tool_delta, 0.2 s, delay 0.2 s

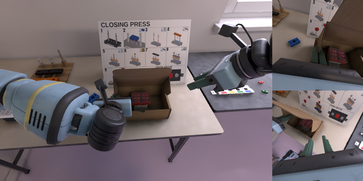R 182 268 285, -41 81 42, 70 -1 72, 31. L -76 365 311, -6 50 86, 100 -1 7, 2. Base. Camera 463, 0 73 69, 100 0 0

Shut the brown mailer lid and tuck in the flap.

R536509503518489473507 L497500502500498501498 B500500500
